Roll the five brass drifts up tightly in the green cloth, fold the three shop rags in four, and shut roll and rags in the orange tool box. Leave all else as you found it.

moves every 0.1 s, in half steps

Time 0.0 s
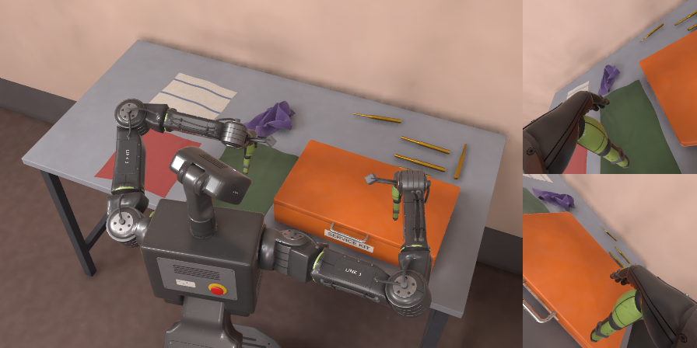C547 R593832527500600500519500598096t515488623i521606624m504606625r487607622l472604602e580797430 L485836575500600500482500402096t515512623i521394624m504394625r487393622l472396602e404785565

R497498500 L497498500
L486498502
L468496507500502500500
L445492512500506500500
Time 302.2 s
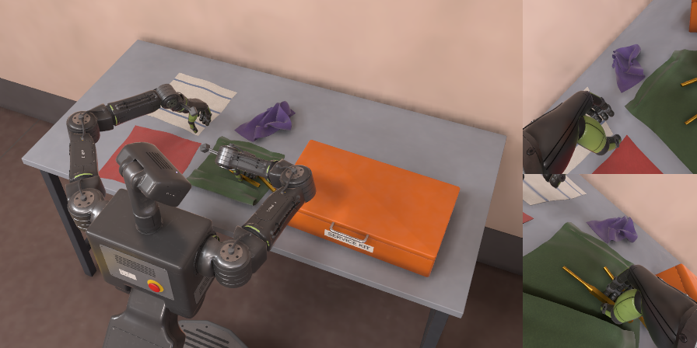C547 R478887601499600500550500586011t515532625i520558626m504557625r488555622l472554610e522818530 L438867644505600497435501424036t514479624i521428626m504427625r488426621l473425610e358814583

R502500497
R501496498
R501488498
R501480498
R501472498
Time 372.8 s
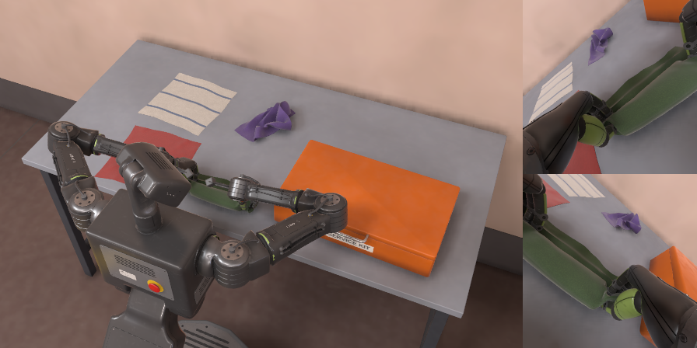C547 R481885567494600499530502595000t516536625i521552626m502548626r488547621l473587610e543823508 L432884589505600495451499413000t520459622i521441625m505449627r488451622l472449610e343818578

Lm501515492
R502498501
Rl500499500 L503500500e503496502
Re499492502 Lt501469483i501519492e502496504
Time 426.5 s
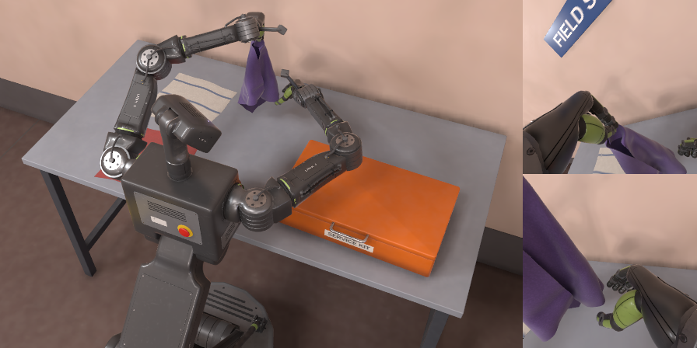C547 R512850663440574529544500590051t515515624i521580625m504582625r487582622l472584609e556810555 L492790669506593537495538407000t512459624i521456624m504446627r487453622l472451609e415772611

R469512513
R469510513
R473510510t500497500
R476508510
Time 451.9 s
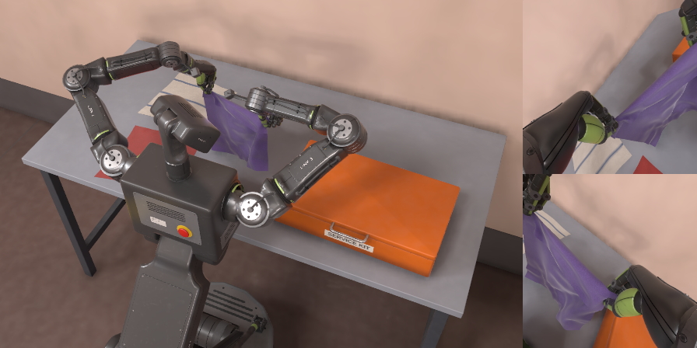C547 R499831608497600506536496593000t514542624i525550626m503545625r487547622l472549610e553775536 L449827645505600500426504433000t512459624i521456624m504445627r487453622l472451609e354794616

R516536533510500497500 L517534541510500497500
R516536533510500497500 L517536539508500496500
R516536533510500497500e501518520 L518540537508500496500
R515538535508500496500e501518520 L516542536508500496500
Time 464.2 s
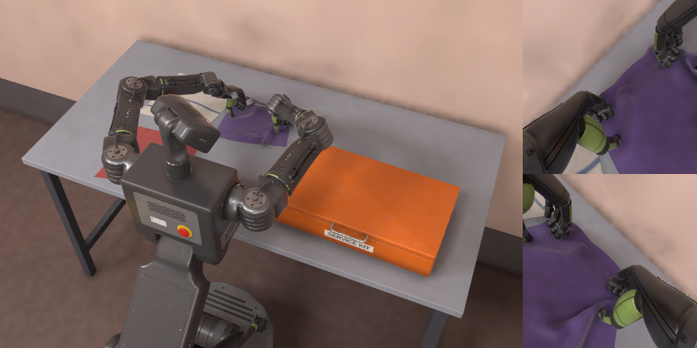C547 R510886663497600501526500597036t515521624i521573625m504572625r487573622l472575609e535811574 L467886686505600498440501420036t515479624i521428625m504428625r487427621l472425609e387817629

R503498507
R502498504
hold
hold
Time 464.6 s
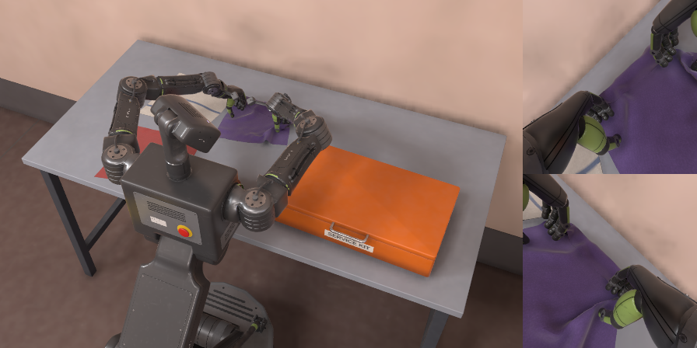C547 R510886665497600501526500597036t515521624i521573625m504572625r487573622l472575609e534812574 L467886686505600498440501420036t515479624i521428625m504428625r487427621l472425609e387817629

hold
R501486498t500505500i500496500m500495500r500495500l500495500 L500492497t500495500i500504500m500504500r500505500l500505500
R501472496 L498480496m500505500
R499460494t500505500i500495500m500495500r500495500l500495500 L499466494i500504500m500506500r500505500l500505500
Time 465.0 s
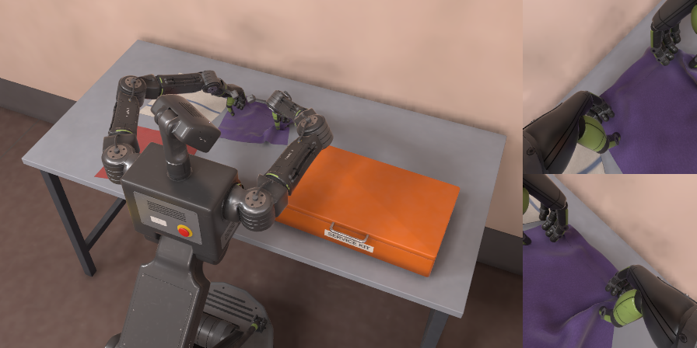C547 R510883664497600501526500597028t515525624i521569625m504568625r487568622l472571609e535810574 L467883686505600498440501420028t515475624i521431625m504432625r487431621l472429609e387816629

R499456492500498500500t500504499i500498499m500499499r500495500l500495500 L499460492500502500500t500497500i500501500m500501500r500505500l500505500e494478498
R500458490500490500500t501513497i500493499m500496499r500495500l500495500 L493460485500508500500t501487497i500506499m500503499r500505500l500505500e487478498
R502466487500482500500t500499500i500501500m499500500r500499500l500499500 L486464478502512501500t500496499i500501500r500500501l501500500
R505474482498478499500t500505499i500497500m500498500r500498500l501497500 L479466468502514501500t501490497i500506499m500504499r500498500l500498500
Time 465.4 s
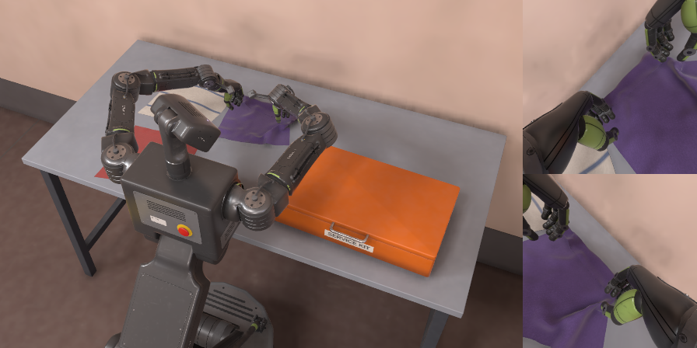C547 R511875662497600500517500599019t516532623i521566625m504565625r487564622l472567609e538806571 L465876682504600498435501424017t516467623i521435625m504435625r487435622l473433609e383811629

R507474480501476498500t499494502i500502501m500501501r500503500l501503500 L476468458499514502500t499506502i500499501m500499501
R509476477501476498500 L470474452499514502500m500498501l500499500
R510484472500478500500l500503500 L470480449502516501500i500497501
R508490471500476500500t500498500 L472488453502516501500
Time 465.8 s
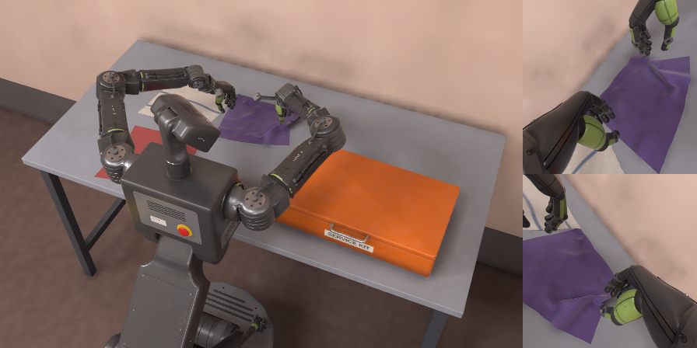C547 R512871658498600500500500600023t515528625i521566626m504566626r487567622l473569609e544804566 L459871672503600499427501432023t515472625i521434625m504434625r487433621l473431609e372809626

R507496473500474500500 L475494456500516500500e462494488
R506502470498472499500 L477500457497516500500
R506504470498472499500 L478502458497516500500
R505504472499474502500 L480506462500516500500
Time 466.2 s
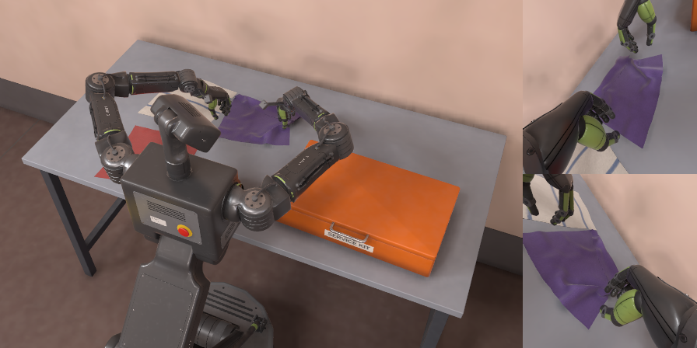C547 R514872652499600499479500598024t515527624i521566626m504566626r487567622l473569609e549806561 L454871663503600498419501441023t515472625i521434626m504434625r487433621l473431609e364808624

R504506473499478502500e517510483 L483508466500514500500
R503506478500482500500 L487506474500510500500
R503504485500488500500 L492504480500506500500
R501504491
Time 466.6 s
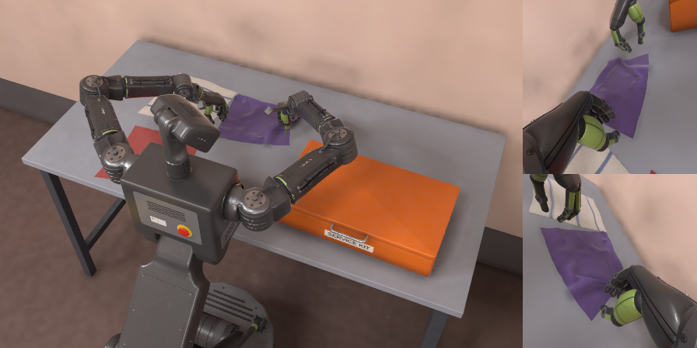C547 R514873648499600499468500595024t515527624i521566626m504566626r487567622l473569609e552808558 L451873659503600498415501447023t515472625i521434626m504434625r487433621l473431609e359809622

L499500494
R500498497500500500500
hold
L501498498500502500500
hold
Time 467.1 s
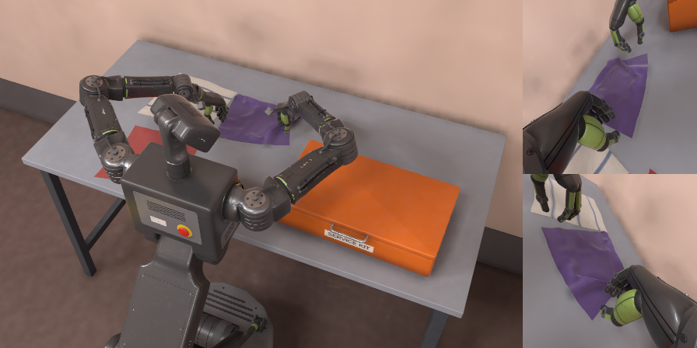C547 R514873648499600499468500595024t515527624i521566626m504566626r487567622l473569609e553809558 L451873659503600498415501447023t515472625i521434626m504434625r487433621l473431609e359810622

L501496498500500500500
hold
L500498497
R501502496500496500500 L502502497
R502508494500492500500 L505508496
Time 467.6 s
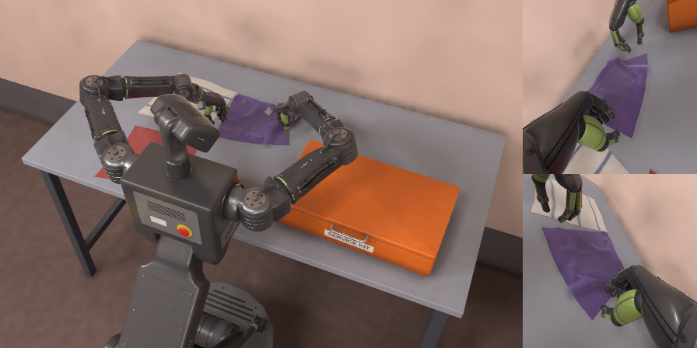C547 R514874648499600499467500594024t515527624i521566626m504566626r487567622l473569609e553809558 L451874659503600498415501447023t515472625i521434626m504434625r487433621l473431609e359810622

R505516493500488500500 L509514494
R505520493502484501500 L509518494
R503520492502484501500 L509518494
R501520491500484500500 L506518495
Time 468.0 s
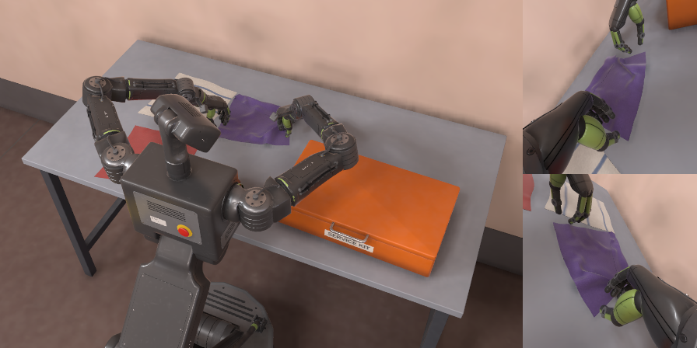C547 R515877647498600499458500591024t515527624i521566626m504566626r487567622l473569609e554814557 L453877658502600497415501447023t515472625i521434626m504434625r487433621l473431609e361811623

R500520493500482500500 L505520496
R501522496500484500500 L502522497e509506504
R500522497500490500500 L501520498e508502503
R498520499 L501518498
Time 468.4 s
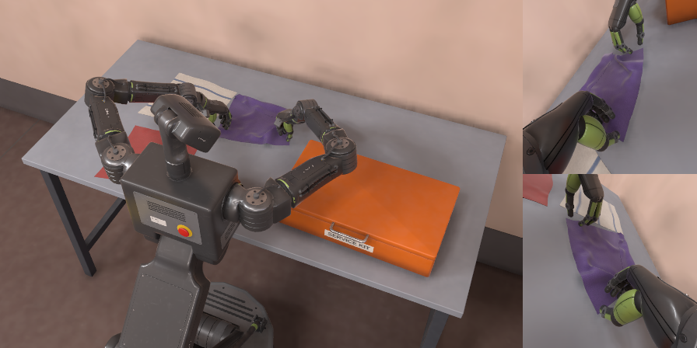C547 R515883646499600499448500585024t515527624i521566626m504566626r487567622l473569609e553819558 L454882658503600497415501447023t515472625i521434626m504434625r487433621l473431609e363813624

R500518497 L500518497
R501514498 L500514497
R501510498e495500507 L500512497
R498506499 L500508497
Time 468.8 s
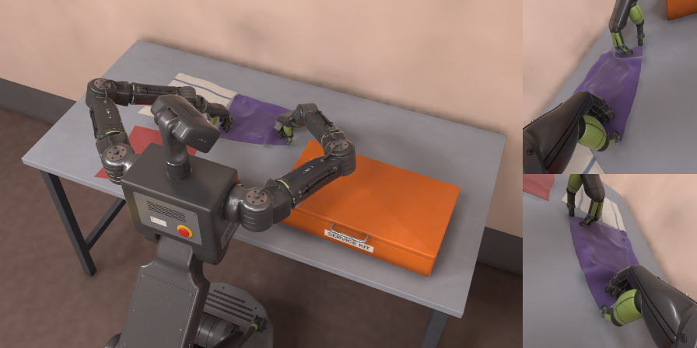C547 R515887646499600499447500585024t515527624i521566626m504566625r487567622l473569609e553820558 L454886658503600498415501447024t515472625i521434626m504434625r487433621l473431609e363814624

R500504497
Rm500501500
Lt501501500
hold
Rt500505500i500494500m500496500r500495500l500495500 Lt501494500i500506500m500505500r500505500l500505500
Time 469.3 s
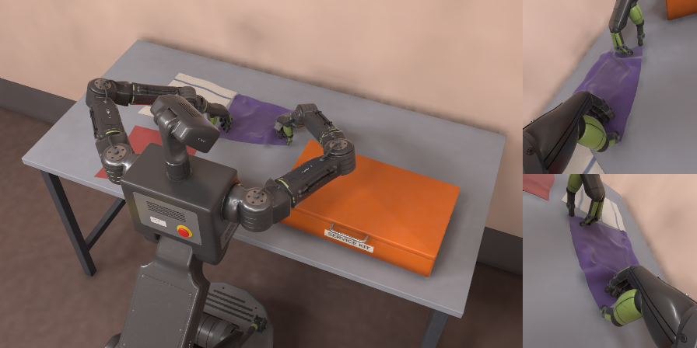C547 R515887646499600499447500585024t515527624i521566626m504566625r487567622l473569609e553820559 L454886658503600498415501447024t515473624i521434626m504434625r487433621l473431609e363814624

R500504500 L501506498t500495500
R499504502i500494500m500496500r500495500l500495500 L503506500t500495500i500506500m500505500r500505500l500505500
R497504500t500504500i500494500m500496500r500494500l500495500 L503506500t500495500i500506500m500505500r500505500l500505500
R497504500t500504500i500494500m500496500r500495500l500495500 L502506501t500495500i500506500m500505500r500505500l500505500
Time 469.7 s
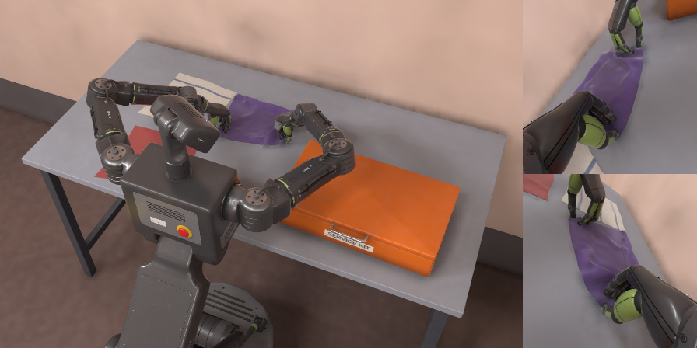C547 R515887647499600499447500585013t515532624i521560626m504561625r487561622l472563609e552820559 L455886658503600498415501447013t515468625i521441626m504440625r487439622l472437609e364814624

R497504500t500504500i500494499m500496500r500494500l500495500 L503506502t500495500i500506500m500505500r500505500l500505500
R497504500t500504500i500493499m500496500r500494500l500495500 Lt500494500i500507500m500505500r500505500l500505500
R496504502t500505500i500494500m500496500r500494500l500495500 L503506500t500494500i500506499m500505500r500505500l500505500
R496504502t500505500m500496500r500494500l500495500 L503506500t500494500i500507499m500505500r500505500l500505500
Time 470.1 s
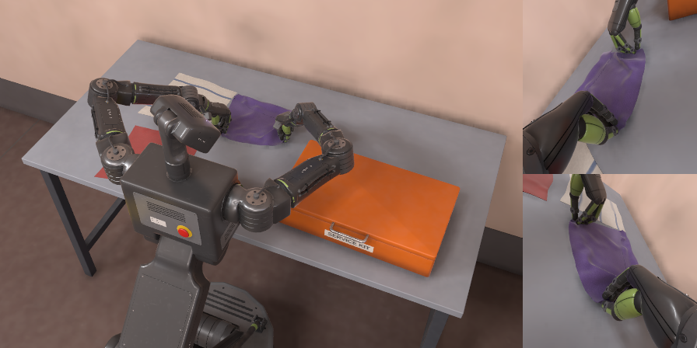C547 R514887648499600499447500585001t515537624i521552626m504555625r487552622l472555609e552820560 L456886659503600498415501447000t515462625i521449626m504446626r487446622l472445609e365814624

Rt500505500i500495499m500496500r500494500l500495500 Lt500493500m500506500r500505500l500505500
Rt500506500m500496501l500495500 Lt500492499m500506500r500505500l500505500
Rt500503499m500495500 Lt500492499r500505500l500504500
Rt500502499i500496499m500494500l501497500 L498508499t501489497i499506498m500502499
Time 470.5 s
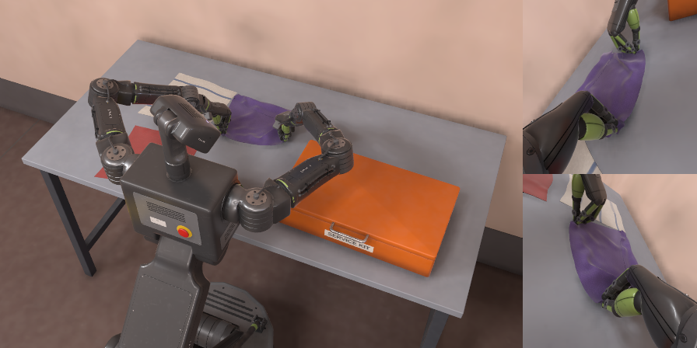C547 R514886648499600499447500585000t515538625i521549625m504551626r487547622l472550609e551820560 L456885659503600498415501447000t515460626i522451625m504452626r487452622l472450609e365814625

Rt501507498i499497499m500498499 Lt502481494i499509497m500505498
Rt501514496i499495498m500498498 Lt502476491i498512495m501506497
Rt502521493i499492497m501497497
Rt502521492i499491496m501495497
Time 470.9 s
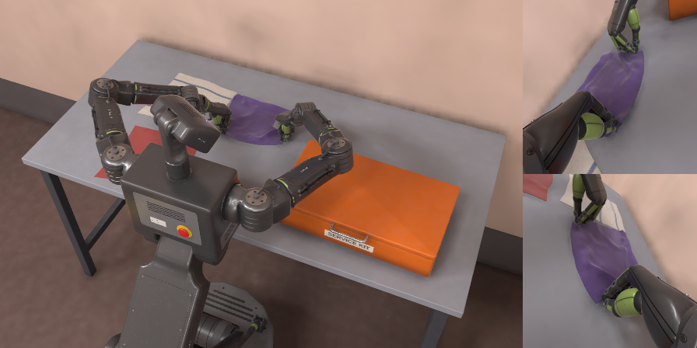C547 R514887648499600499447500585000t515541625i522549625m504551625r487547622l473548609e551820560 L456886659503600498415501447000t514456625i521450626m505454625r487453622l472451609e365814625

hold
R500502497
R500498497 L498500496
R501492498 L498494496
R501482498 L500484497
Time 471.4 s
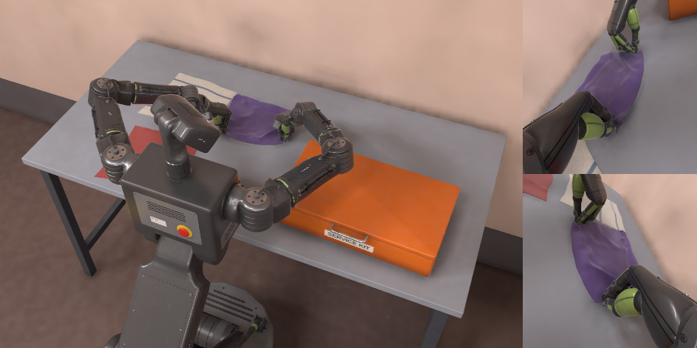C547 R514886648499600499447501585000t514542624i521549625m504551625r487547622l473548609e551820560 L456886659502600497415501447000t514456625i521449626m505454625r487453622l472451609e365814625

R500472497 L500474497
R498470496 L500472497
R500476497 L500476497
R500484497 L501482498
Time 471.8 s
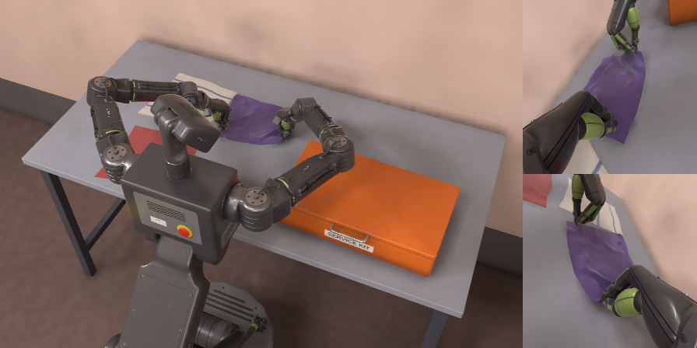C547 R514881648499600499447500585000t514543624i521549625m504551625r487547622l473548609e552818559 L455881658503600498415501447000t514456625i521449626m505454625r487453622l472451609e364812624

R500488497 L501486498t501501499i501500500m499496500r500496500l500496500
hold
Li500501499
Lt500496498i499504498m500499500
